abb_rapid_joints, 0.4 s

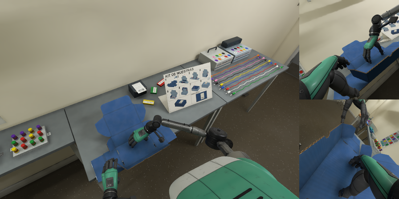R joints 63 31 -63 84 80 -60 -48, 548 -32 816, 16 0 -99, 9 100 1, 86, tips 15 -4 124, 21 97 125, 4 97 125, -12 98 122, -28 98 106. L joints -13 65 -13 137 -13 -24 74, 445 161 879, 52 -34 -79, -77 22 -60, 82, tips 16 2 125, 21 -95 125, 4 -95 125, -13 -96 122, -27 -96 106. Torso joints 227. Base. Camera 114 196 1752, 57 -38 -73, -53 -85 3
T_ROB_R: MoveAbsJ [63.4,31.5,-63.1,84.3,80.4,-59.9,-48.0], vmax, fine, tool0;
T_ROB_R: g_MoveTo 86.1;
T_ROB_R: Set_thumb [15.2,-4.1,124.2];
T_ROB_R: Set_index [21.0,97.3,124.9];
T_ROB_R: Set_middle [4.0,96.7,125.0];
T_ROB_R: Set_ring [-12.4,97.6,121.6];
T_ROB_R: Set_little [-28.2,97.6,105.8];
T_ROB_L: MoveAbsJ [-13.0,65.0,-12.5,136.7,-12.9,-24.2,74.1], vmax, fine, tool0;
T_ROB_L: g_MoveTo 82.2;
T_ROB_L: Set_thumb [15.7,2.4,124.6];
T_ROB_L: Set_index [21.0,-95.0,125.4];
T_ROB_L: Set_middle [3.5,-94.7,125.4];
T_ROB_L: Set_ring [-12.9,-95.7,121.9];
T_ROB_L: Set_little [-27.5,-96.5,106.1];
Set_torso [227.2];
Set_base [0.0,0.0,0.0];

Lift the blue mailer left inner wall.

T_ROB_R: MoveAbsJ [61.8,31.2,-63.0,82.5,81.5,-58.4,-50.7], vmax, fine, tool0;
T_ROB_R: g_MoveTo 70.9;
T_ROB_R: Set_thumb [18.6,12.1,125.7];
T_ROB_R: Set_index [22.1,90.2,126.5];
T_ROB_R: Set_middle [4.0,96.5,125.0];
T_ROB_R: Set_ring [-12.5,97.5,121.6];
T_ROB_R: Set_little [-28.2,97.5,105.9];
T_ROB_L: MoveAbsJ [-32.3,47.6,1.0,136.8,-18.0,-16.0,83.6], vmax, fine, tool0;
T_ROB_L: g_MoveTo 81.7;
T_ROB_L: Set_thumb [15.1,1.9,124.5];
T_ROB_L: Set_index [20.9,-95.4,125.3];
T_ROB_L: Set_middle [3.6,-94.9,125.4];
T_ROB_L: Set_ring [-12.8,-96.1,121.8];
T_ROB_L: Set_little [-27.4,-96.2,106.3];
Set_torso [226.3];
Set_base [-0.1,0.0,0.0];
